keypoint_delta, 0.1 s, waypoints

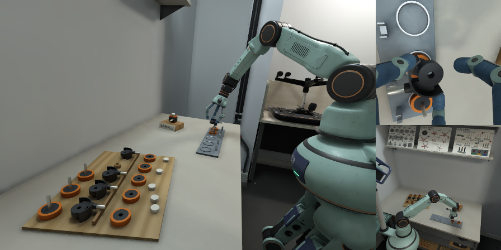R 175 277 1105, -33 94 -10, -68 -16 72, 56, tips 0 -39 147, 26 15 145, -34 20 147. Base. Camera 391, 2 29 96, 100 -9 0

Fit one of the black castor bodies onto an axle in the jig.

R508503509488497513513503487t500508498i498499499m509490497 B500500500
